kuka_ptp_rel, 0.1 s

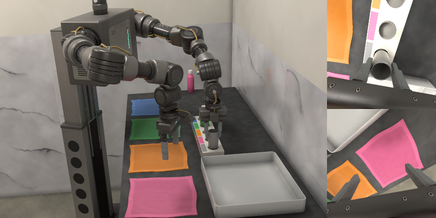R joints 97 50 -113 113 -72 -3 152, 461 -347 183, 0 0 -100, 0 -100 0, 110. L joints 84 -16 -113 50 -69 9 -89, 553 -56 111, 0 0 -100, 93 38 0, 43. Torso joints 836. Base. Camera 879 -1537 855, -32 87 -38, 94 32 -5

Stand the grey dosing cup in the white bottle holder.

R: PTP_REL {A1 0.00, A2 -0.05, A3 0.00, A4 -0.03, A5 -0.01, A6 0.01, A7 0.02}
L: PTP_REL {A1 -0.28, A2 -0.10, A3 -0.23, A4 -0.40, A5 0.23, A6 0.03, A7 -0.20}
L: GRIP(40.6)
